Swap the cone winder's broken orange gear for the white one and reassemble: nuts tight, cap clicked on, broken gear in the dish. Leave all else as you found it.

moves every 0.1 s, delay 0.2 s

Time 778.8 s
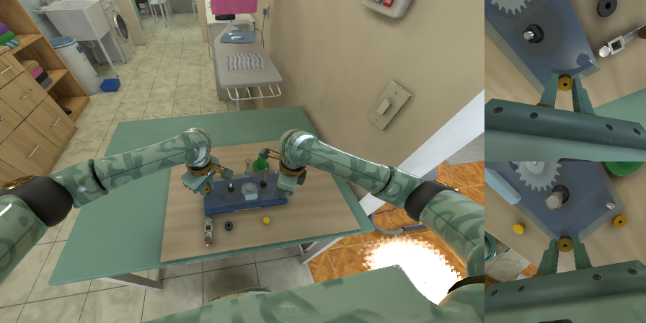C551 R535636328501600499552500585024e599587295 L472634328500600501428501430024e413574287 E490551

R499500500501556501500 L501500498499556499500
R499500500501556501500 L501500498499556499500
R499500500501556501500e501499499 L501500498499556499500
R499500500501555501500 L501500498499556499500
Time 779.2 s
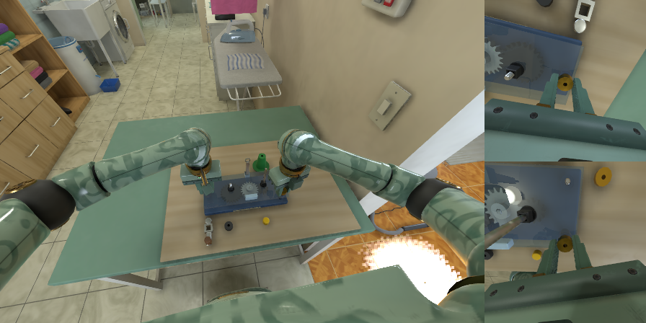C551 R535636327501600499595500531024e599586295 L472634328500600501400500493024e413575287 E490551

R499500500501555501500 L501500498499556499500
R499500500501551501500 L501500498498551499500
R500500500501532501500 L501500498498531499500
hold
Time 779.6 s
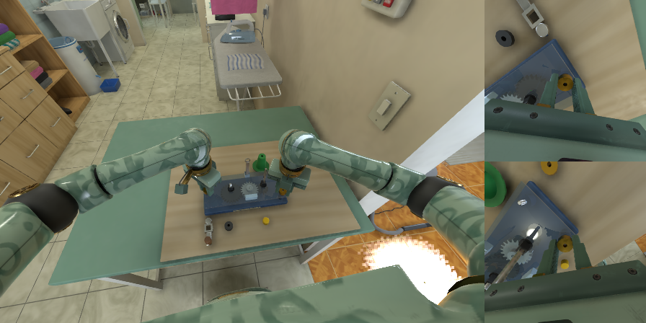C551 R535636328501600499584499445024e600584296 L472635329500600501433499574024e414577286 E490551

L501500498499502499500
hold
hold
R500499500501500501510 L501500498499499499510
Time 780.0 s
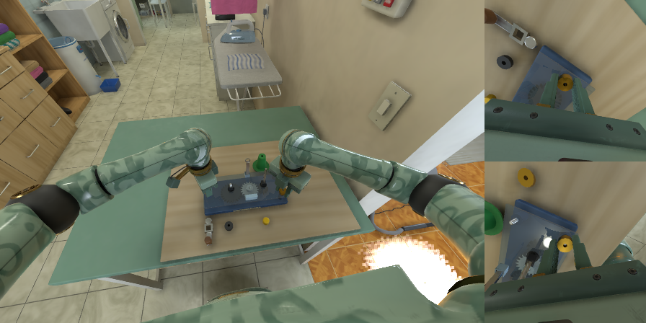C551 R535636328500600499572499431024e600584296 L472635329500600501448499585024e414577286 E490551

R500499500501500501509 L501500498499499499509
L500500499
hold
R499500499500495500500 L499500500500495500500
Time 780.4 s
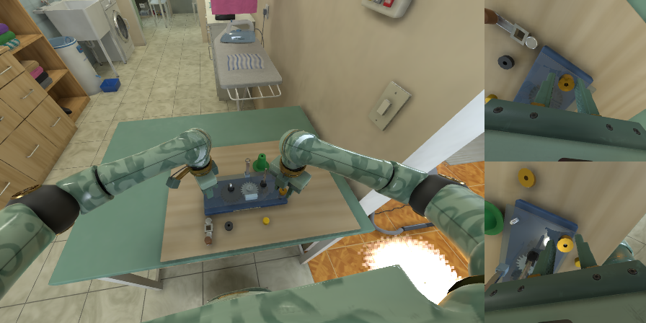C551 R535636328500600500572500431033e600584296 L472635328500600500447500585033e414577286 E490551

R500500499500475500500e498505498 L500500500500476500500
R500500500500456499500 L500499500500456501500
R500500500500446499500 L500499499500446501500
R500499500500445500500 L500499500500444501500
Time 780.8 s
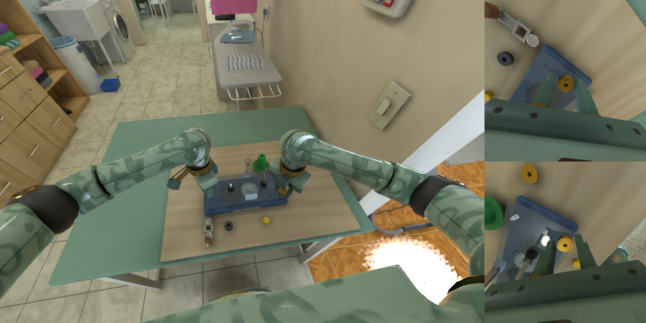C551 R535636328500600500586500449033e600585295 L472635328501600500430500571033e414577286 E490551

R500499499500444500500e499504497 L500500500500444500500
R500500499500444499500 L500500500500444501500
R500500499500444499500 L500500500500444501500
R500499500500444500500 L500499500501444501500
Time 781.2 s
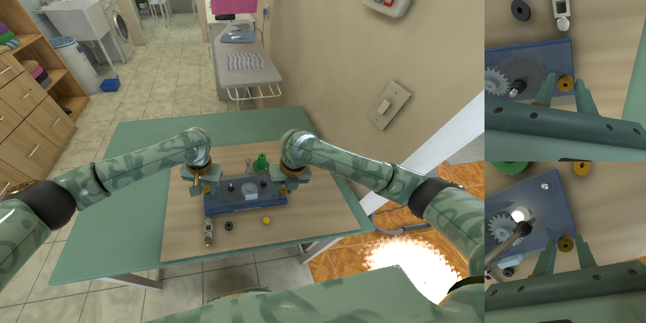C551 R535636327500600500597500526033e599586295 L472635328501600500400501499033e413575287 E490551

R500499500500444500500e498504497 L500499500501444501500e499498500
R500500500501444499500 L500499500500444501500
R500500500501444499500 L500500499500444500500
R500500500500445500500e499504498 L500499500500445500500
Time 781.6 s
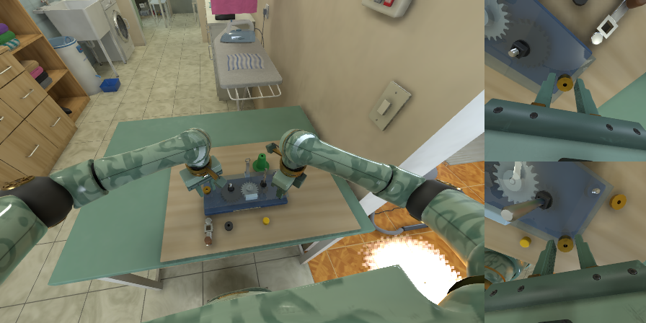C551 R535636328500600499548501588033e599587294 L472635329500600501432500427033e413573288 E490551

R500500500500445500500 L500499500500445501500
R500500499500444499500 L500499500500444501500
R500499500500444499500e498503498 L500499499500444501500
R500499499500444499500 L500500499500444501500
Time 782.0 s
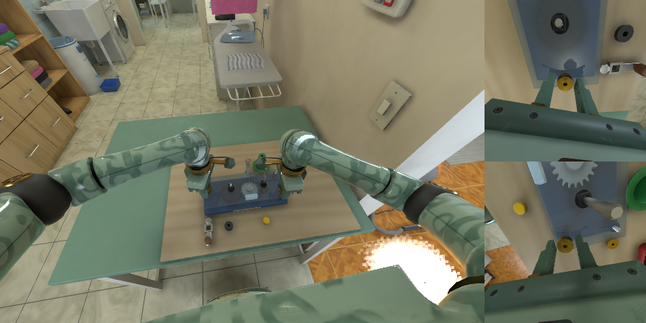C551 R535636328500600500470500595033e598588293 L472634329500600500505500400033e413571289 E490551

R500500499500444500500 L500500500501444500500
R500500500500444500500e499504497 L500500500501445500500
R500499500501445500500 L500499500500445500500
R500499500501445500500 L500499500500444501500
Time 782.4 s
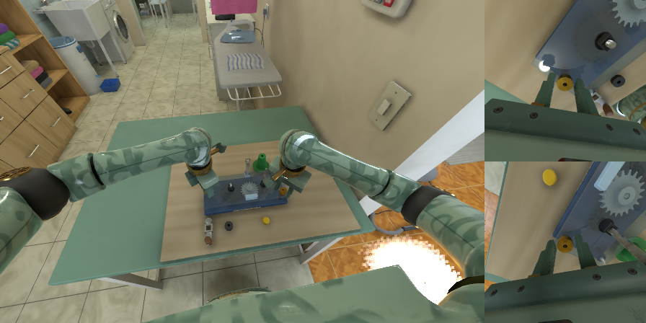C551 R535636327500600500415500553033e598589293 L472635328500600500569501428033e413569289 E490551

R501500500500445499500e498504497 L500499500500444501500
R500500500500444499500 L500499499500444500500e500498501
R500500499500444499500 L500500499500444500500
R500499499500444500500 L500500499500444500500
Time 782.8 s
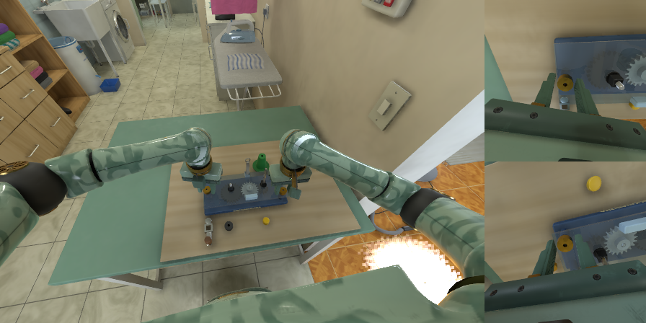C551 R535636328500600500406500466033e596591291 L472635329499600500600501509033e412567290 E490551

R500500499500444500500e498504497 L500499500501444501500
R500500500500449500500 L500499500501450501500
R500500500500468500500 L500500500500469500500
R500499500 L500499500
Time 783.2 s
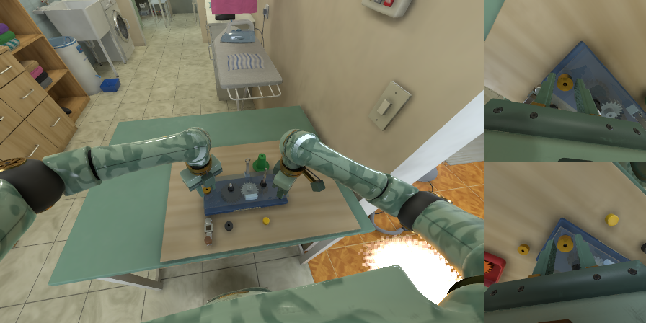C551 R535636328500600500450500413033e596592291 L472635328500600500570500572033e412565291 E490551

L500499500500498500500
hold
L500500499
R500499500501500500467 L500500499500501500467
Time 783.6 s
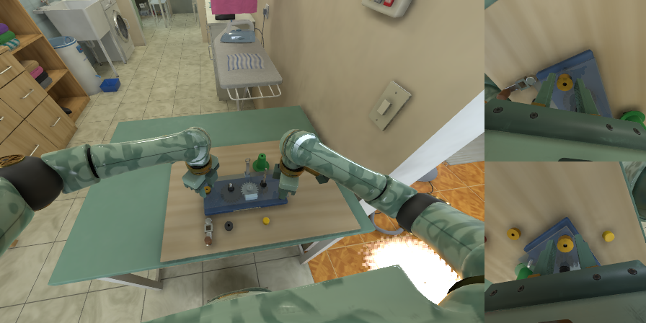C551 R535636328500600500476499403033e596593290 L472634329500600500547501588033e413564291 E490551

hold
hold
hold
R500500500500505500500 L500500500500505500500
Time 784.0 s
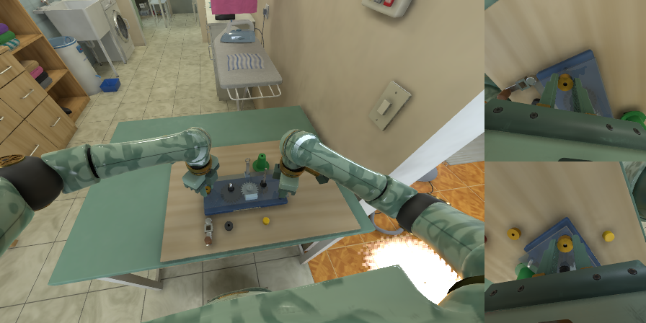C551 R535636328500600500476500403024e596593290 L472635328500600499548501588024e413564291 E490551

R500500500500524500500 L500500500500524500500
R500500500500543500500e500499501 L500500500500543499500
R500500500500553500500 L500500500500552499500
R500500500500555500500 L500500500500554499500
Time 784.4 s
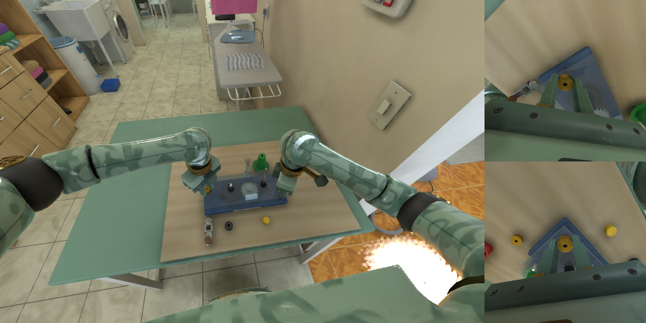C551 R535636328500600500455500411024e596592291 L472635328499600500566501575024e413564291 E490551

R500500500500554501500e502497502 L500500500499554499500
R500500499500554501500 L500500500499554499500
R500500499500554501500 L500500500500554499500
R500500499500554501500e501498501 L500500499500555499500
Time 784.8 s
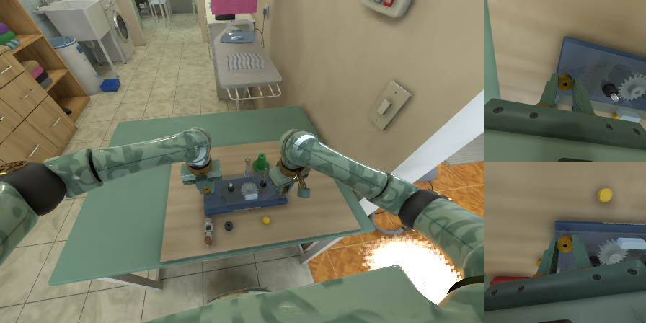C551 R535636328500600500403500477024e597591292 L472635328500600500600500498024e413567290 E490551

R500500499500555501500 L500500499500555499500
R499500499500555501500 L500500499500554499500
R499500499500555501500e501499500 L500500499499554499500
R499500499500555501500 L500500499499555499500
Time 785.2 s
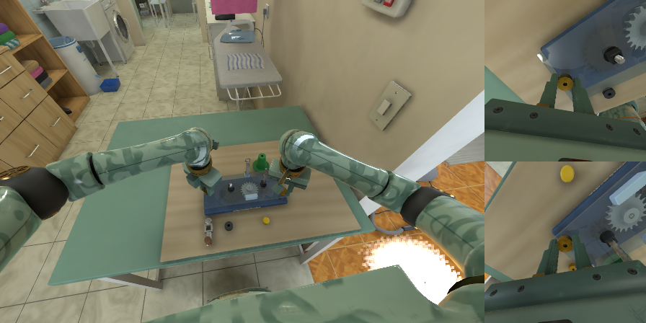C551 R535636328501600500415501553024e598589293 L472635328499600501569501428024e412569289 E490551

R499500499501554501500 L500500499499555499500
R499500499501554501500 L500500499499554499500
R499500499501554501500e502499500 L500500499499554499500
R499500500501555501500 L500500499499555499500
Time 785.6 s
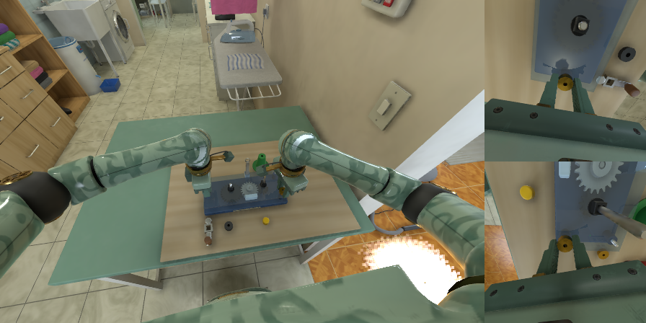C551 R535636328501600500477501597024e598588294 L472635329500600501498501400024e412571288 E490551

R499500500501554501500 L500500499499555499500
R499500500501554501500e502499499 L500500499499554499500
R499500500501554501500 L500500499499554499500
R499500500501552501500 L500500499499552499500
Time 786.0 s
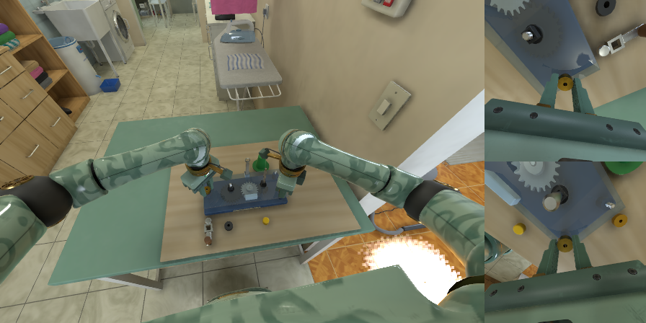C551 R535636328501600499553500585024e598587295 L472635329500600501428501431024e413573287 E490551

R499500500501543501500 L500500499499543500500
R499500500501533501500e501501499 L500500499499533500500
R499500500501528501500 L500500499500529500500
R499499500501528501500 L500500499500528499500
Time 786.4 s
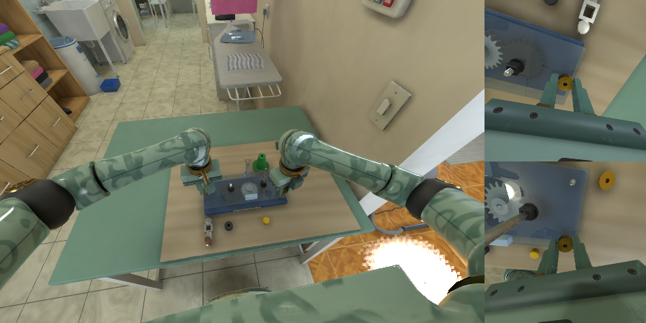C551 R535636328500600499593500537024e599586295 L472635329500600500401500487024e413575287 E490551

R499499500501528501500 L500500499499528499500
R499499500500528501500 L500500499499528499500
R499499500500528501500 L500500499500528499500
R499500499500527500500e500501499 L500500499500527499500
